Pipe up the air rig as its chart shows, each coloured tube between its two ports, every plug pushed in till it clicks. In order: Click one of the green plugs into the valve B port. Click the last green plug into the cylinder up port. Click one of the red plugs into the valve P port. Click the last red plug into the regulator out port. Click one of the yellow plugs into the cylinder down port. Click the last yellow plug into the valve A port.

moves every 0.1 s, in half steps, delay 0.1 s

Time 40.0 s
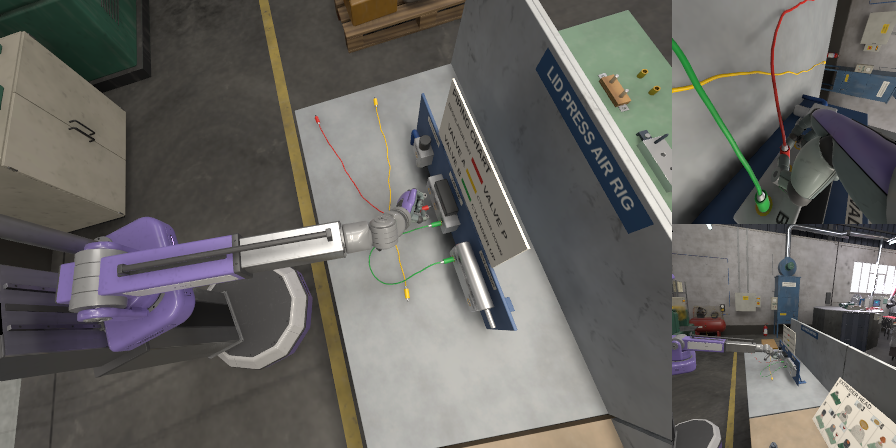C570 R533724333580560505478523595000t518538603i519561605m507533570r492528563l483531555e476681301

R498496500500502500500
R500496498500504498500
R504494496500506498500
R506496496500508498500
R508496497
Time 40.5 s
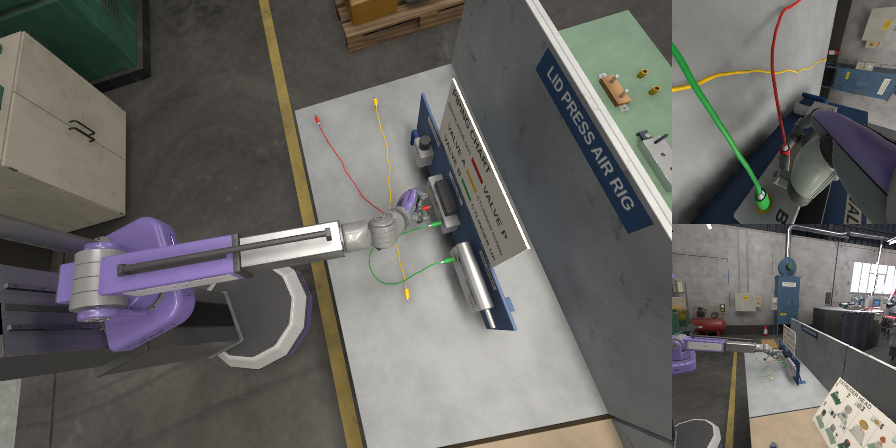C570 R533723333580560503480523595000t518538603i519561605m507533570r492528563l483531555e476681302

R508496499500504498500
R510496501
R510498503
R510498501
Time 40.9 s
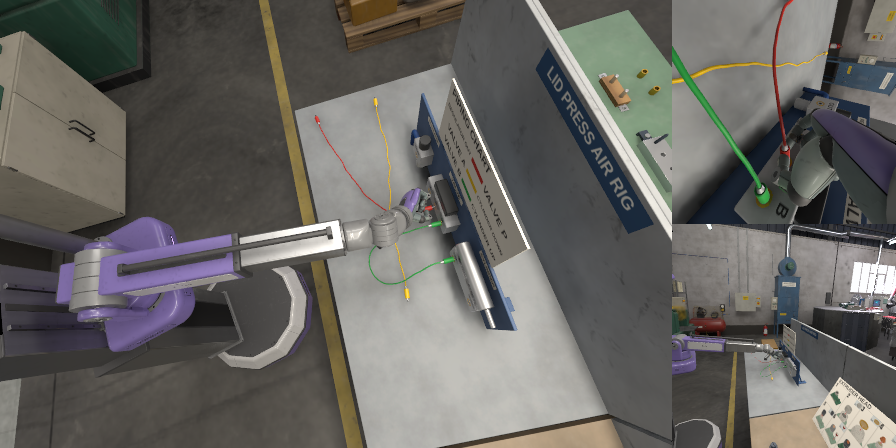C570 R535723333581559500483523596000t518538603i519561605m507533570r492528563l483531555e477681303

R510498501
R512500501t502514491i502487493r500501500l501500502
R514500501t502517489i502485491
R516502501t502519487i502483489
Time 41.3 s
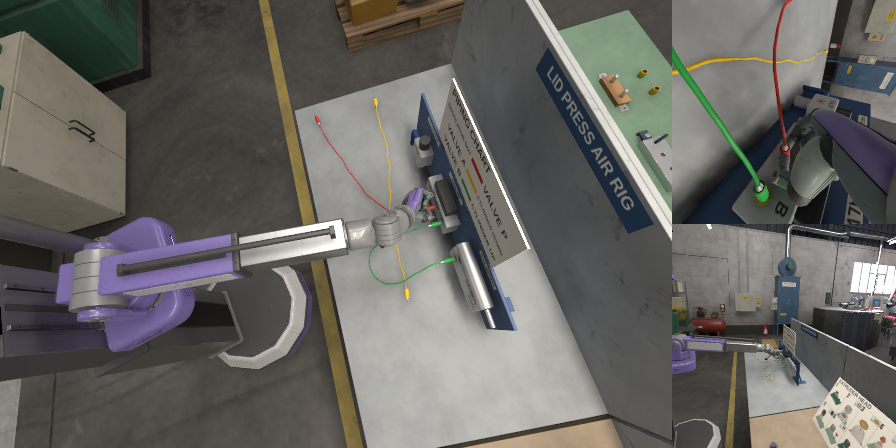C570 R537723333581559500483523596000t519538602i520561604m507533570r492528563l483531556e479681303

R514502501t503521485i502481487
R512502501t503523483i502479486
Rt504524482i504479485
Rt503524482
